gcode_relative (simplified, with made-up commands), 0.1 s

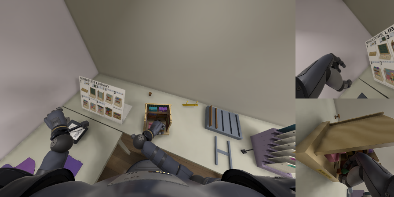R 376 -103 56, 5 -70 -71, 95 -19 25, 16, tips 16 25 125, 15 69 126, 7 43 69, -10 42 61, -22 40 55. L 399 478 220, 54 45 -71, -54 -45 -71, 28, tips 14 -18 124, 15 -76 126, 6 -44 74, -10 -40 66, -21 -39 60. Base. Head 0 52. Camera 125 0 722, 61 0 -79, 0 -100 0

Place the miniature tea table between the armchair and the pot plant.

T1 G91 G1 X0.0 Y0.0 Z0.0 A0.0 B0.0 C0.0 S17.4
T1 M100 (middle) 0.0 -0.7 1.8
T2 G91 G1 X0.0 Y0.0 Z0.0 A0.0 B0.0 C0.0 S27.3
